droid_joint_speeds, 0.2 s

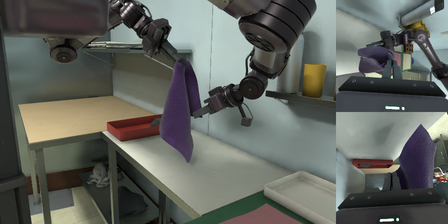R joints 48 40 -68 75 -60 29 14, 468 -65 177, -16 83 -53, -98 -18 1, 3. L joints 32 35 -37 128 -70 -24 -41, 399 -37 354, 25 -72 -64, -20 -69 70, 4. Torso joints 871. Base. Camera -168 -621 388, 65 72 -24, 74 -67 0

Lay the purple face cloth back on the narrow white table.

[-0.03, 0.07, 0.03, 0.12, 0.02, -0.07, 0.05, 1.00, -0.01, 0.01, -0.01, 0.03, 0.00, -0.03, 0.00, 1.00, 0.000, 0.000, 0.000, 0.00]
